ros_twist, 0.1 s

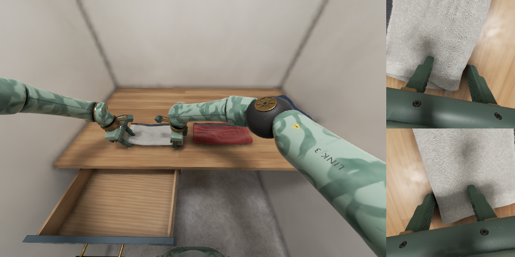R 575 91 822, 17 21 -96, 98 -1 18, 54. L 579 316 822, 16 -22 -96, -99 1 -16, 54. Base. Head 0 46. Camera 167 0 1326, 70 0 -72, 0 -100 0

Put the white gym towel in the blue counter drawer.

right_twist: {linear: {x: 0.007, y: -0.001, z: -0.012}, angular: {x: 0.00, y: 0.00, z: 0.00}}
right_gripper: {position: 0.054}
left_twist: {linear: {x: -0.001, y: 0.000, z: -0.015}, angular: {x: 0.00, y: 0.00, z: 0.00}}
left_gripper: {position: 0.054}
cmd_vel: {linear: {x: 0.000, y: 0.000}, angular: {z: 0.00}}
head: {pan: 0.00, tilt: 0.00}
